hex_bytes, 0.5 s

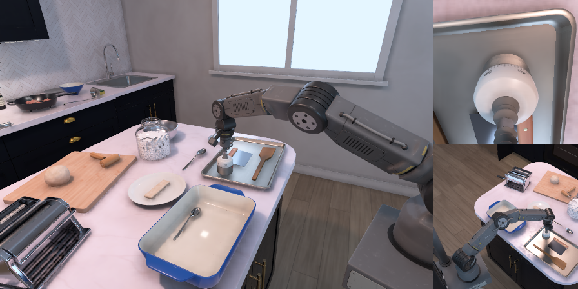R 23 477 878, 0 100 0, -96 0 26, 40. Base. Camera 542, -1 43 90, 100 2 0

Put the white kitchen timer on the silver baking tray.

80180368D74B7A37FC000800800800
